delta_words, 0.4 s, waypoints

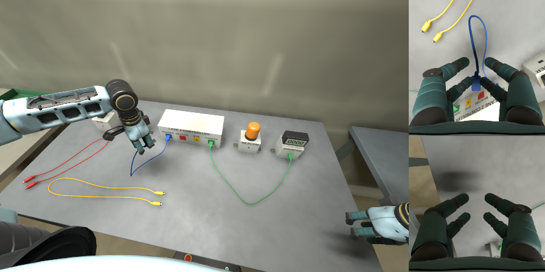R 428 496 73, 0 100 0, -98 0 20, 24, tips 19 -20 131, 19 20 131, -19 19 131, -19 -19 131. L -228 472 341, -5 100 -1, -66 -2 76, 23, tips 19 19 131, 19 -20 131, -19 -14 130, -19 12 130. Base. Head 12 50. Camera 637, 0 77 64, 100 0 0

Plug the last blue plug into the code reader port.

R away 1 tipaway 0 open 1t500500500i500499500m500500500r500501500 L left 120 down 80 away 70 tipaway 1 ccw 36 tipleft 2 close 1i500500500m500546458r500455458 B500500500 E499500
